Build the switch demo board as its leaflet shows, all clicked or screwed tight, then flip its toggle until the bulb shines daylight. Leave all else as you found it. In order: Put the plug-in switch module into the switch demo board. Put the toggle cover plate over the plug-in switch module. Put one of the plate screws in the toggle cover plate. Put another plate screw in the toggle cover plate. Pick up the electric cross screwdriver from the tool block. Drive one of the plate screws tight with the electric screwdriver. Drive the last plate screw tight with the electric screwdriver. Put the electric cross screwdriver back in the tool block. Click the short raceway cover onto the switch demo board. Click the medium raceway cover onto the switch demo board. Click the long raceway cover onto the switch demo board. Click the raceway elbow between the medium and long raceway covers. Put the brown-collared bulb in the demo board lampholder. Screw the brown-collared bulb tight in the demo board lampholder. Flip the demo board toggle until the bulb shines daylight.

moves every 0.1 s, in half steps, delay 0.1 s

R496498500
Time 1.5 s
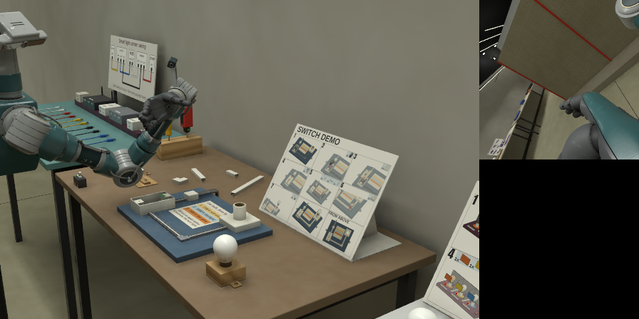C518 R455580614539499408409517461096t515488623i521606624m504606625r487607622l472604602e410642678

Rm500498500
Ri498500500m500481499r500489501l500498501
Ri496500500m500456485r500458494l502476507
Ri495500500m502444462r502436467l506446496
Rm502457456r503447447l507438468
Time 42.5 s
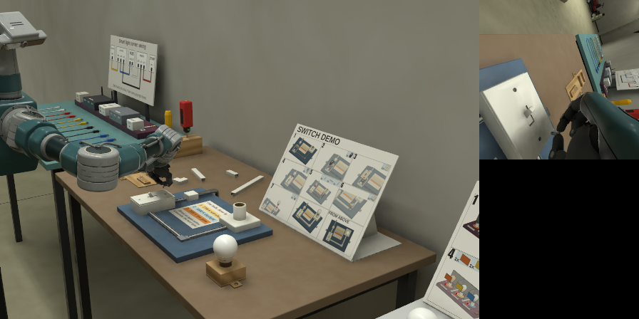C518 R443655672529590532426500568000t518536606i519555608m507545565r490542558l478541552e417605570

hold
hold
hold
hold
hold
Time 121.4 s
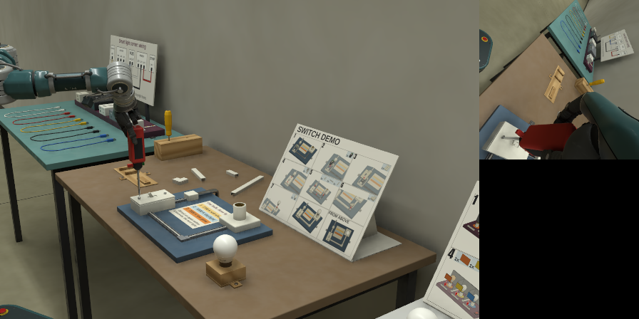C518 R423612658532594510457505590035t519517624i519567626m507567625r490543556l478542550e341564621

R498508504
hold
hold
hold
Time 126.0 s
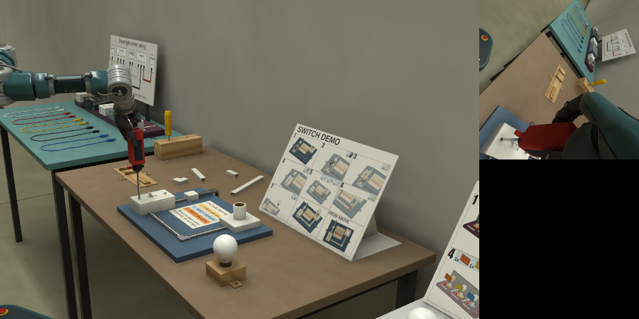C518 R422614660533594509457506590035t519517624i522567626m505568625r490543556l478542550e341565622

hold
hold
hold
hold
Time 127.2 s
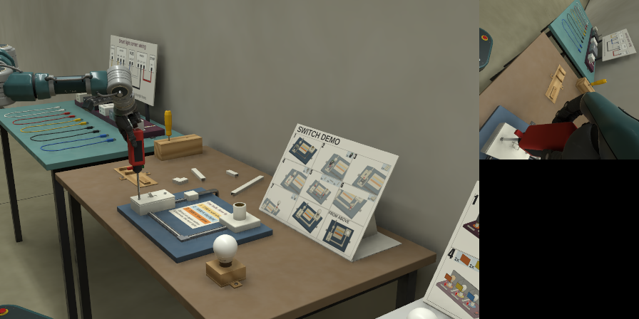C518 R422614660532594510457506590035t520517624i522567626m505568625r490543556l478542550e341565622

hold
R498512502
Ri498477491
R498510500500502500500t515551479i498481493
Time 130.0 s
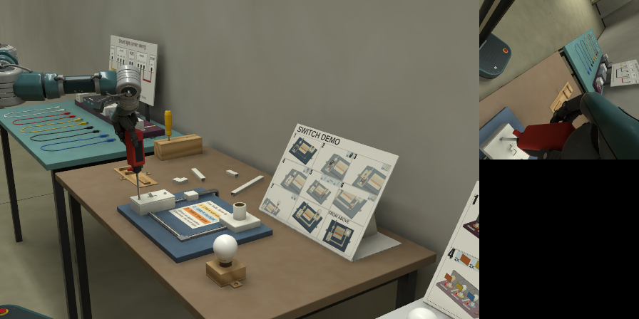C518 R422614658529594519433506574035t525516624i526566626m506566625r490543556l478542550e347565624

R497470512
R500460536502508500500t495549480i494474489
R502448566502520500500
R506444601502530498500
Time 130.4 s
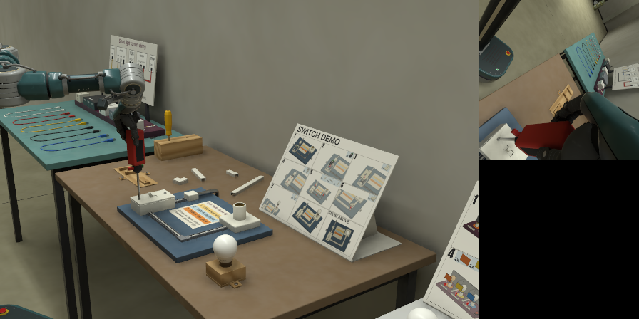C518 R423611662528594519434505575035t525517624i522567626m505566626r490543556l478542550e347564624

R509470615500538500500
R521488621502540500500
R525492624502540500500
R521490627502540500500
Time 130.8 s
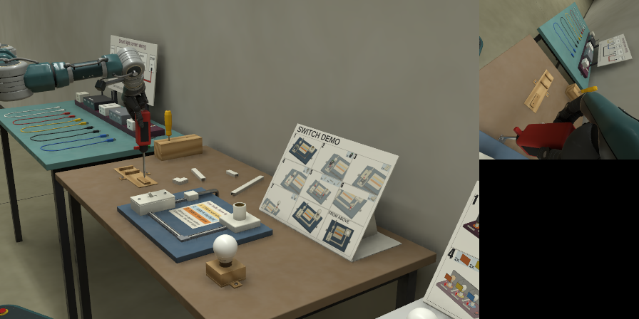C518 R426604687532594510456505590034t525517624i520567626m504566625r490543556l478542550e350562625

R517488627502540498500
R515488627502540498500
R517488627502540498500
R519488627502540498500
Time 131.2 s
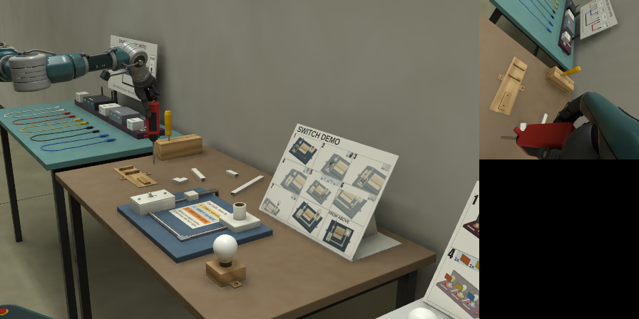C518 R430602713533594501484504599034t525517624i520567626m504566625r490543556l478542550e360557631

R519490627502540496500
R517490627502540496500
R517488627502540496500
R519486627502540496500
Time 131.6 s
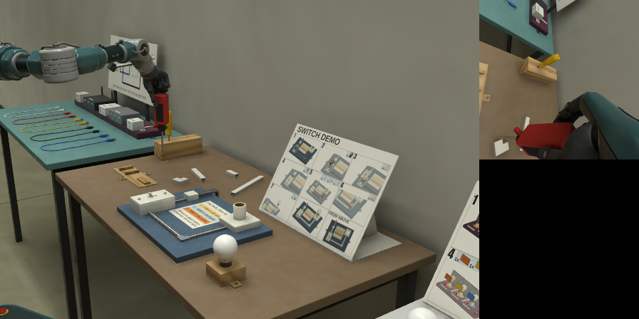C518 R434601740532594492514504599034t525517624i520567626m504566625r490543556l478542550e376554645

R519486627502540498500
R519486625502540498500t495548480m502480490
R517486625502540496500e556530639
R517486625500540496500e540524643
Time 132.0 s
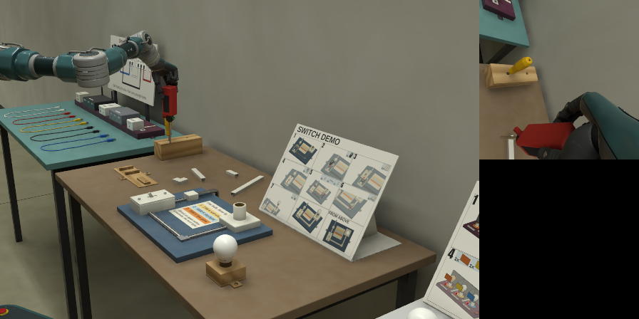C518 R438599767528595484542503591034t524517624i520567626m505566625r490543556l478542550e392561670

R517484625500540496500e527516652
R517488623500540496500e513510659
R517488623500540496500e497502662
R517494621500538496500e480496665
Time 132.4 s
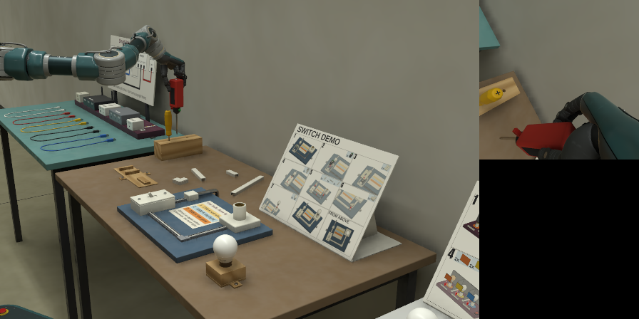C518 R442597794523594476567503574035t523517624i521567626m506567625r490543556l478542550e398565702

R515502617500536496500e462496662
R512516601500532496500e451496649
R511528585500528496500e440494635
R508530565500522496500
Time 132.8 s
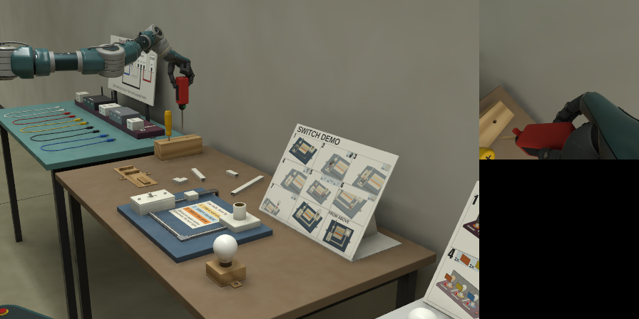C518 R446601820516594470585502553035t523517624i521567626m506567625r490543556l478542550e388564742

R505524546500516496500
R502514526500510498500
R500502508
R496496498t498548480
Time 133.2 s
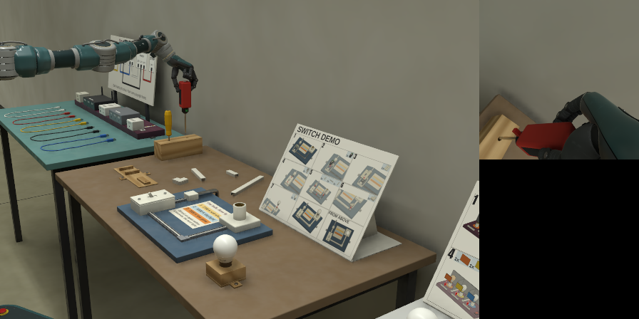C518 R447605827514594469589502546035t523517624i521567626m506567625r490543556l478542550e378563756

hold
R494496496500500498500
hold
hold
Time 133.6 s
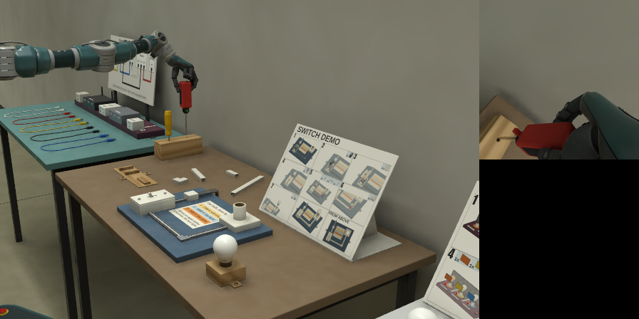C518 R448605827515594469589501546035t524517624i521567626m506567625r490543556l478542550e378563756

R494496496500496498500
R494498496498492498500
R494500494498488500500
R494502494498484500500
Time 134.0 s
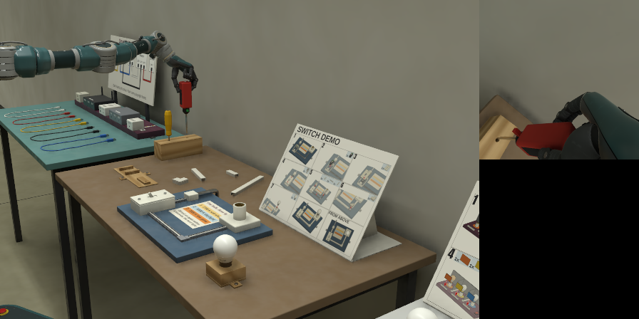C518 R448605827517594469587501549035t524517624i521567626m506567625r490543556l478542550e380563755

R494504494498486498500
R494506496498490498500
R494506498
R496504498t499548480
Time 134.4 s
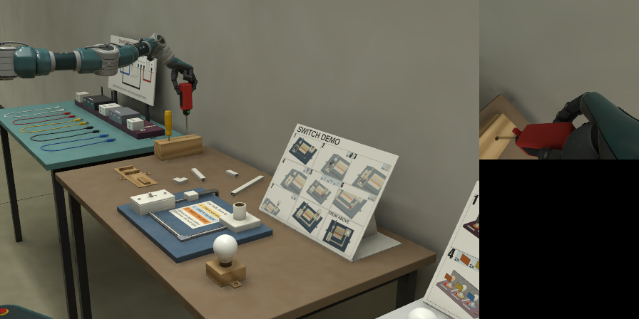C518 R448608826520593469582501557035t524517624i521567626m506567625r490543556l478542550e383566750

R496500498
hold
hold
hold
hold
